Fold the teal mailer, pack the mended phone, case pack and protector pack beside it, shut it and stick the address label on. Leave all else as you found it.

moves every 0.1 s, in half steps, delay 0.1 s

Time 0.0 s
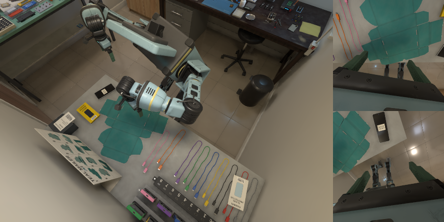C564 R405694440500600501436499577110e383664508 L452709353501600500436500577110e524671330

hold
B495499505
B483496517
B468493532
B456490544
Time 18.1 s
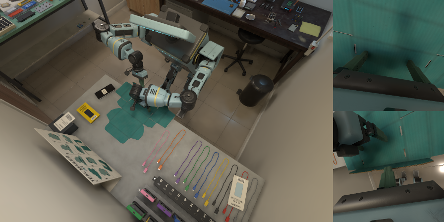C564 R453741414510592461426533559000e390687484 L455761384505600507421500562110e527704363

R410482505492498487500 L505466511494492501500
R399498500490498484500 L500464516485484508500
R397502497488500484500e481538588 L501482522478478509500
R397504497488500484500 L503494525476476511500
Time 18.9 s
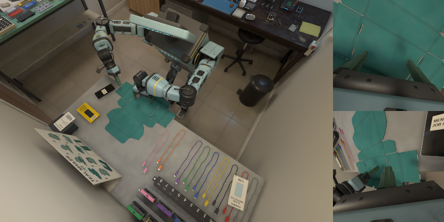C564 R412739412530581449435556551000e383699515 L456755393496598479407504537110e526695365

R434518422490500484500e501520448 L503508521476476511500
R437520416490500486500 L501518510476476511500
R437520416488500486500 L500524502476476511500
R439524419492500489500 L500524498483484508500
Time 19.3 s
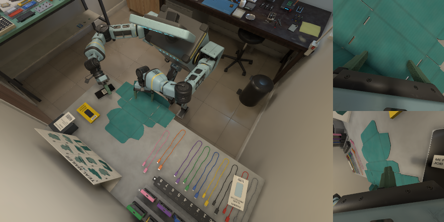C564 R397743395540572443442568546000e383705505 L456758396493592461402501519110e520693369

R443528419495500493500 L500518498489496506500
R460542430 L502508500484500512500
R478554442 L502504500478500515500
R490552458 L502504500475500517500
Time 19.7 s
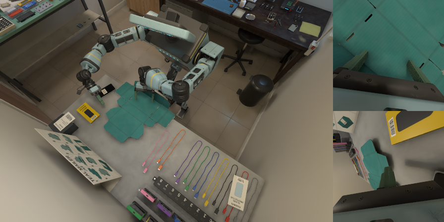C564 R387750380544568441446572543000e388712486 L456760396488585449401495514110e517693371

R498544471 L502504500477502517500
R500526486 L502506500486502510500
R501510494500500500500
hold
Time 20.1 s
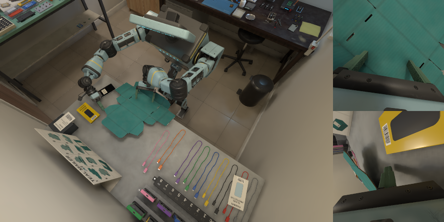C564 R386758375543568441446572543000e392716478 L457760396479575438402487516110e514692373

hold
R529498478
R557498456e514494474
R568498445e520490462
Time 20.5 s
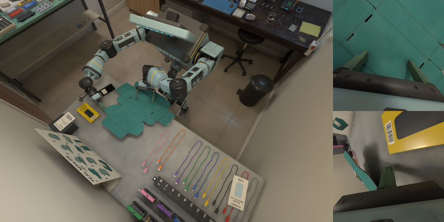C564 R390758372543568441446572543000e392716477 L457760396480575438402487516110e514692373

R564498449
R550498461
R534498473 L500506498504502499500
R516498486 L498508498514502490500
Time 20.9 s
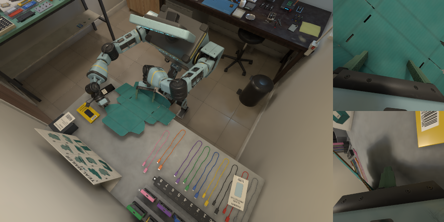C564 R402757362543568441446572543000e396715469 L457760396480576438402486516110e514692373

R505496495 L497510495525502481500
R499478504501496496500 L497514495528500476500
R497458510499492490500 L499516494526500475500
R504446515498490484500 L499520494519500479500
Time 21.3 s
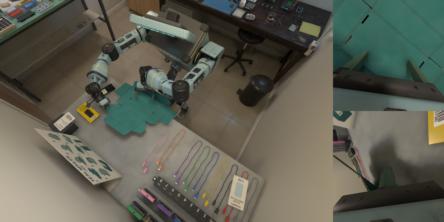C564 R404754362546567442446573542000e397715468 L457760396489586451401495514109e517693371

R516442518499488480500 L501522494508500483500
R525440524501486480500 L501522494502500488500
R530440529501484482500
R539440536504482484500
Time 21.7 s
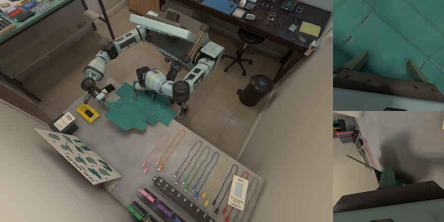C564 R408741367560559446454581537000e396712469 L456760396494590456401500515109e517694370

R548444545506482487500
R557454555508482489500e479480533
R560470561509482491500
R553500552509486495500
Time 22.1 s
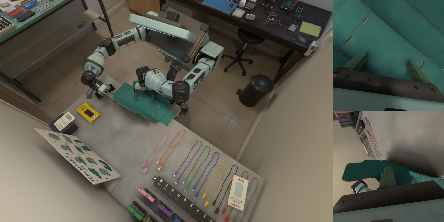C564 R418730377571555457456583535000e393709475 L456760396494589456401501514109e517694371

R541532540505492497500
R528554530
R521560525498504500500
R513560524492510501500
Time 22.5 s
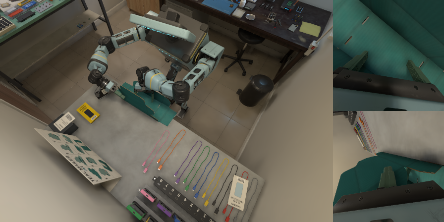C564 R427737386574555462456583535000e389712482 L456760396494589456401501514109e517694371

R509558523488514500500
R511546522490516501500e486520555
R517532523492514501500
R521524521493512503500
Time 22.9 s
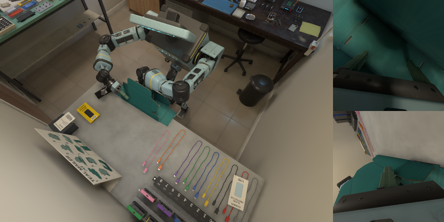C564 R430746391569552450459585532000e386718494 L456760396494589456401501514109e517694371

R521522519495512503500
R516518512498506502500
hold
hold
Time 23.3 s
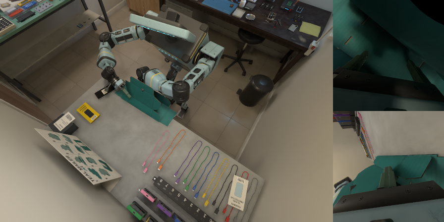C564 R433749395564551442460586531000e384719502 L456760396494589456401501514109e517694371

hold
R496506483505490505500
R482504471511482510500
R455514473512484512500 L503522496
R431526488514492512500
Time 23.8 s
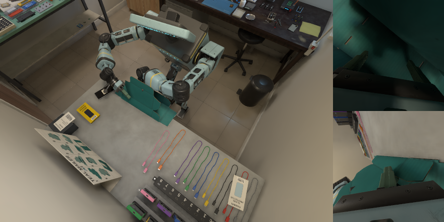C564 R431748392566555448455584531000e385718496 L456760396494589456401501514109e517694371

R417536504514496514500e502488484
R417538516512496514500e500492498
R451518529e494490515
R496496540504500503500e489488537
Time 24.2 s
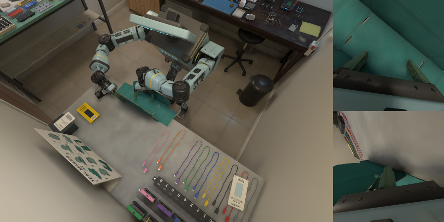C564 R415755393562565457446576537000e386716493 L456760396494589456401501515109e517694371

R537480538e490492525 Le493504503
R563474525e494488527
R578480503e498482502
R578494481
